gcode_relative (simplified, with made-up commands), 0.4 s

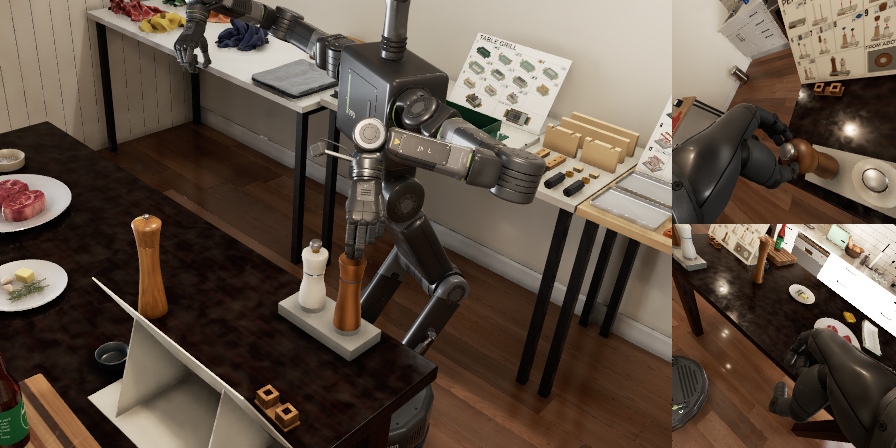R 372 -399 302, -16 19 -97, 76 64 0, 15, tips 17 26 107, 18 68 107, 6 44 74, -10 40 66, -21 39 60. L 320 473 240, 1 0 -100, -45 -89 0, 31, tips 15 -24 124, 24 -69 126, 6 -70 125, -10 -40 66, -21 -39 60. Base. Camera 941 1566 1056, -40 -76 -52, -90 43 7

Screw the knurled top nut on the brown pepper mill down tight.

T1 G91 G1 X-0.7 Y-0.1 Z0.2 A0.0 B0.0 C0.0 S15.4
T2 G91 G1 X-0.7 Y-0.8 Z0.3 A0.0 B0.0 C0.0 S14.4
T2 M100 (thumb) 0.1 -6.6 0.0
T2 M100 (index) 0.1 9.6 0.1
T2 M100 (middle) 0.0 8.9 0.9
